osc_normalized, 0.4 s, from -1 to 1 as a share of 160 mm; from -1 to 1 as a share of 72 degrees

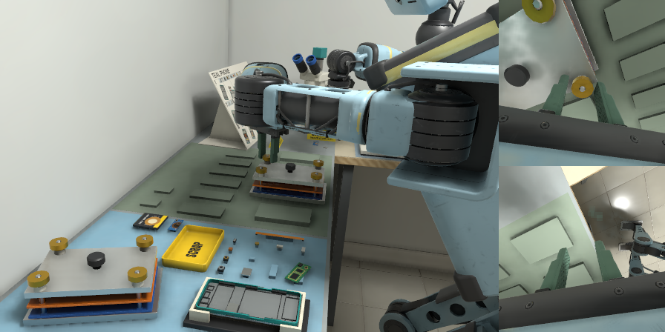R 443 -356 884, 0 0 -100, -99 -14 0, 38. L 532 -78 842, -1 -1 -100, 95 -30 -1, 38. Base. Camera 1 901 1221, 49 -80 -35, -85 -53 3

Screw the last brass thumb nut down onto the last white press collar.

[0.000, 0.000, 0.000, 0.000, 0.000, 0.000, 0.31, 0.000, 0.000, 0.000, -0.001, -0.001, 0.004, 0.61, 0.000, 0.000, 0.000]
